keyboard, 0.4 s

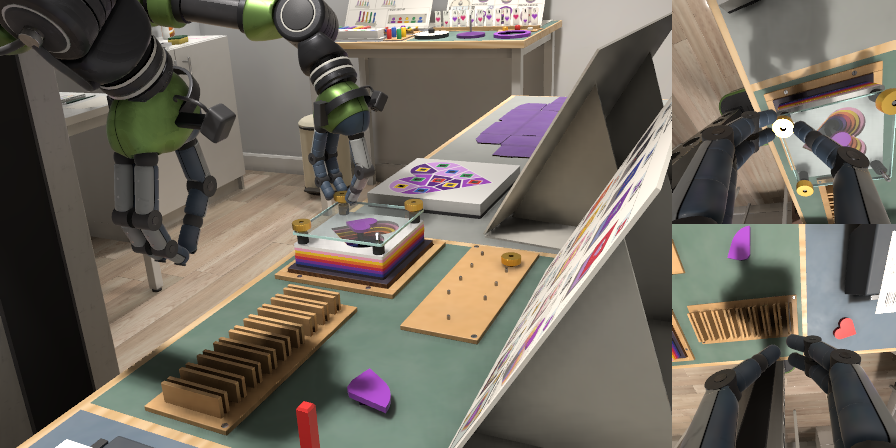R -162 243 618, 0 100 0, -49 0 -87, 7, tips 0 -13 145, 12 11 146, -12 11 146. L -18 334 1003, -6 100 5, 62 8 -78, 18, tips 0 18 146, 12 -16 147, -12 -16 147. Base. Camera 414, -3 36 93, 100 8 0

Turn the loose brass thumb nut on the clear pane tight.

L> a2 r1 s1 k2 e42 l2 x17 thumb 0 -17 -5 index 0 14 -4 middle 0 14 -4
